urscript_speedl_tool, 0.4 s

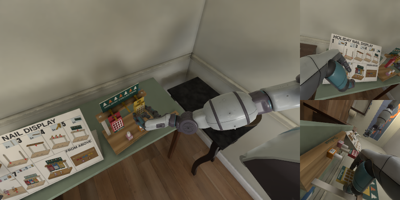R -50 585 414, -62 13 77, -78 -1 -63, 35, tips 22 18 153, 22 92 155, 9 55 82. L -500 548 12, 66 64 39, 50 0 -86, 15, tips 22 -33 153, 23 -84 155, 9 -54 93. Base. Camera 1510, 0 76 65, 100 0 0

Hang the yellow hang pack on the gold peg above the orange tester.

speedl(in_tool([0.001, 0.001, -0.005, -0.02, 0.04, -0.01]), a=5) # right
rq_move(213) # right
set_thumb([0.000, 0.000, 0.000]) # right
set_index([0.000, 0.000, 0.000]) # right
set_middle([0.000, 0.000, 0.000]) # right
speedl(in_tool([0.000, 0.000, 0.000, 0.00, 0.00, 0.00]), a=5) # left
rq_move(223) # left
set_thumb([0.000, 0.000, 0.000]) # left
set_index([0.000, 0.000, 0.000]) # left
set_middle([0.000, 0.000, 0.000]) # left
set_base([0.000, 0.000, 0.000])
